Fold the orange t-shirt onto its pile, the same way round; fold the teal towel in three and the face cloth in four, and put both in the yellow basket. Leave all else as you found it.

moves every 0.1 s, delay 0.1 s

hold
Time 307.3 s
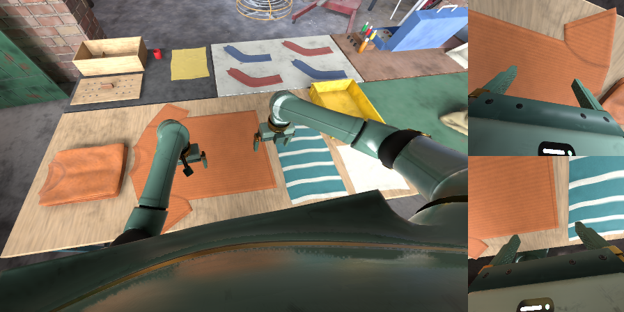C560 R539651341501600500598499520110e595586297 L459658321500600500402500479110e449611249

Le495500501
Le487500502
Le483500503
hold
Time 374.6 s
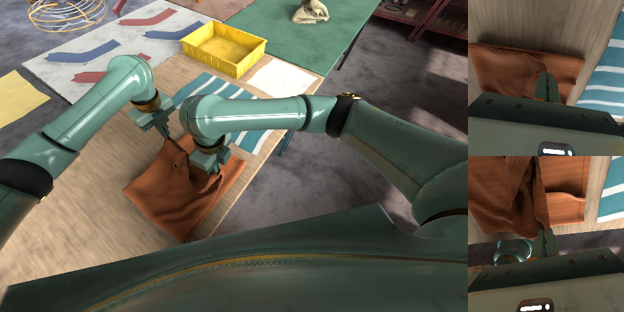C560 R489621303500600500550500587004e560575312 L445622334500600501565500576002e405578275

R493500486 L493500487 B512490500
R493499486 L492500485 B512489500
R492499486 L492500485 B512489500
R493499484 L492499485 B513489500
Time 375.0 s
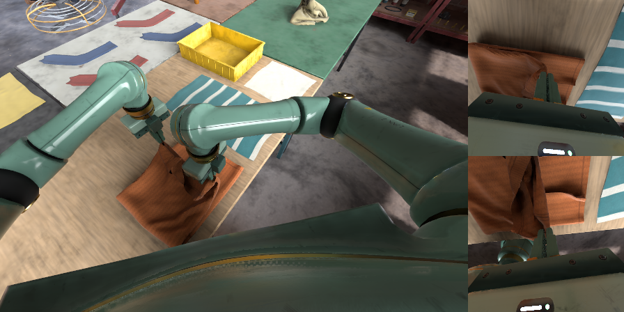C560 R486621297500600500550500587004e555575312 L442622328500600500565500576002e400578270

R492500484 L492499485 B513489500
R492500485e489503497 L492500485 B513489500
R493500485e489503497 L493500485 B513489500
R493499486e489502497 L493499486 B512490500
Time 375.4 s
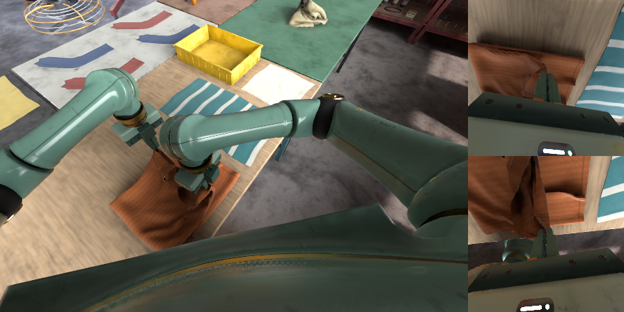C560 R483621291500600500550500587004e551576311 L439622322500600501565500576002e395578266

R493499487 L493499487 B511491500
R494499487 L494500488 B510491500
R495500489 L494500489 B510492500
R496500490 L496499491 B508493500
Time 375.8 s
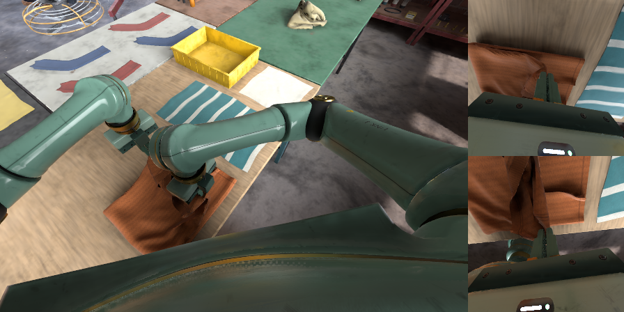C560 R480621286500600500550500587004e547576310 L436622317500600500565500576002e391578262

R496500492 L496499492 B507494500
R496499493 L496500493 B506495500
R498499495 L497500495 B504497500
R499500497 L499500497 B502498500
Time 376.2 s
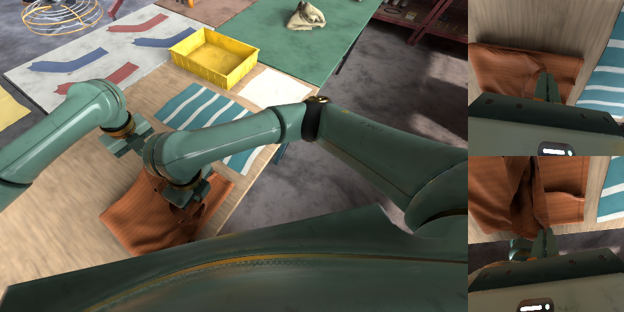C560 R478621283500600500550500587004e544575310 L434622314500600500565500576002e389577259

hold
hold
hold
hold
R501500499499502500500 L500500500499498501500
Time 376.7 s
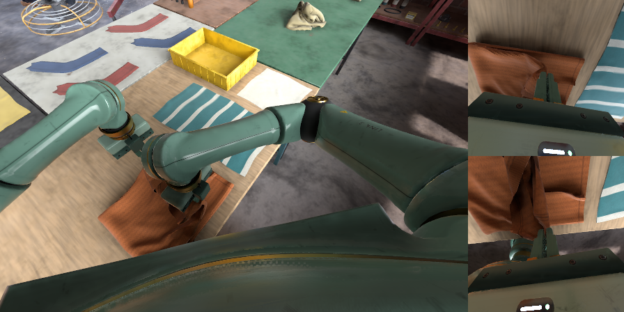C560 R478621283500600500550500587004e544575310 L434622314500600500565500576002e389577259

R503500499498504501500 L500500501499496502500
R504500499497507501500 L500499502498494503500
R505500499496509501500 L500499503497492503500
R506500499495511502500 L499500503497491504500
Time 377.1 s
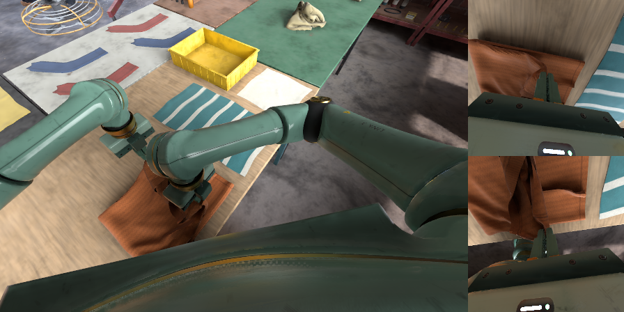C560 R480622282499600496558504582004e547576310 L434622315497600497559504581002e390576262

R506500499495511502500 L499500503497490504500
R506499498495511502500 L500500503497490504500
R506499498495511502500 L500500503497490504500
R506500499495511502500 L500500503497490504500
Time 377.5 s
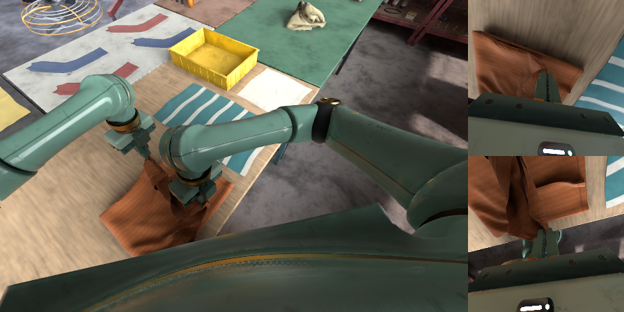C560 R482622282494599490570511571004e553577310 L434622316492599492546511588002e392573266

R506500499495511501500e514507497 L500499504497490504500
R506500498495512501500 L500499503496490504500
R506500498495511502500 L500500503496490504500
R506500499495511502500 L500500503497490504500
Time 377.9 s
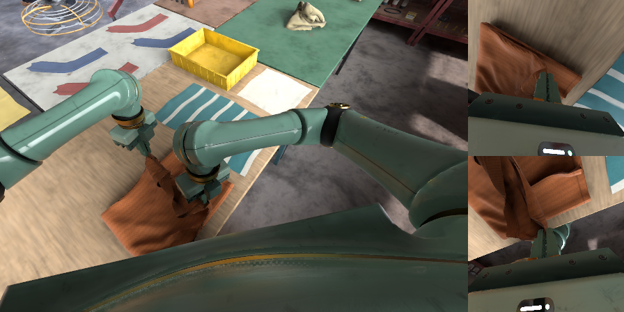C560 R485622282490598484580518557004e559580309 L434622318488598485532518593002e395571271

R506500499496510502500 L500500503497491504500
R504500499497508501500 L500499502498493503500
R503500499497506501500 L500499501498495502500
L499499500499497501500
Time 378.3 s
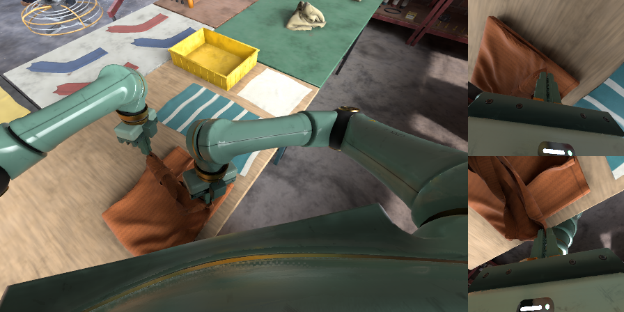C560 R486622281486597480586522546004e563581308 L434622319486597480521523595002e397568274

hold
L500500500
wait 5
R501501501 L501501501
R502503503499500501500 L503503502499500501500
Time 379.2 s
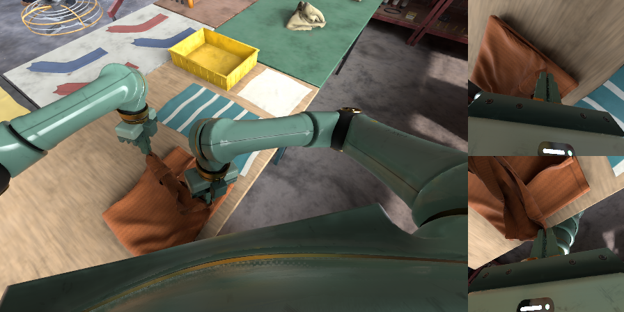C560 R486622281485597480586522546004e564582308 L434623319486597480520523595002e397568274

R503506506497500502500 L505505504498500502500
R505508508497500502500 L505507506497500503500
R505510509497500503500 L505509507497500503500
R504511508496500503500 L506511507496500503500
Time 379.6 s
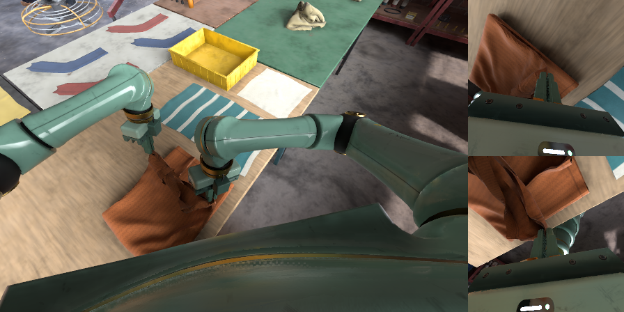C560 R488625284483596477586526545004e568584306 L435625321483596476520527594002e402569277

R504512508496500503500 L507512506496500503500
R504512508496500503500 L506511506497500503500
R504512507496500503500e510511490 L505512505497500503500
R503513506497500502500e507511490 L505512504497500502500
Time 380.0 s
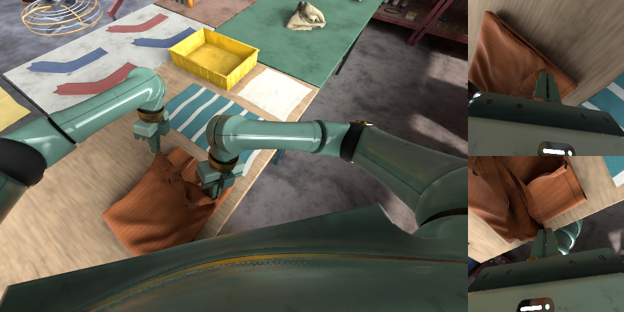C560 R489630288479593471584532543004e573588302 L438630324479593471518533593002e410571281

R503513506498501501500 L505513504
R503514506 L505513504500501501500
R502514506 L505514504
R502514506 L505514504
